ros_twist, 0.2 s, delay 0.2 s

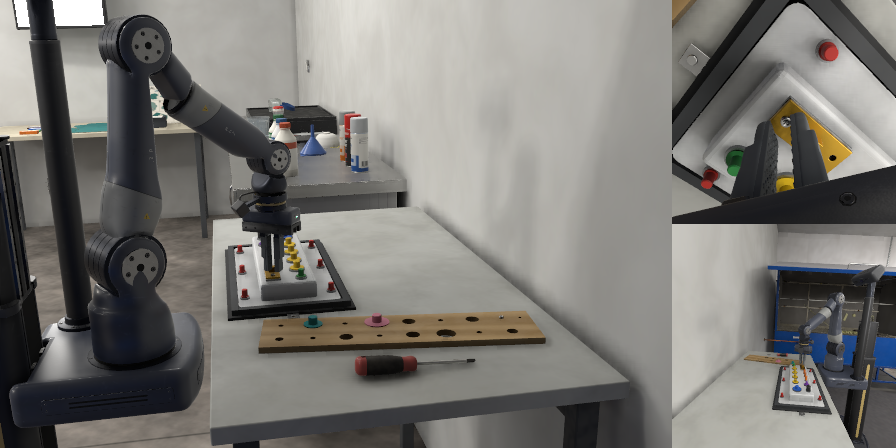R 328 160 83, -1 0 -100, -85 53 0, 13. Base. Camera 237 -1196 531, 16 95 -26, 99 -17 -3

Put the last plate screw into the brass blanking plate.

twist: {linear: {x: 0.138, y: -0.067, z: 0.004}, angular: {x: 0.00, y: 0.01, z: 0.73}}
gripper: {position: 0.019}
cmd_vel: {linear: {x: 0.000, y: 0.000}, angular: {z: 0.00}}
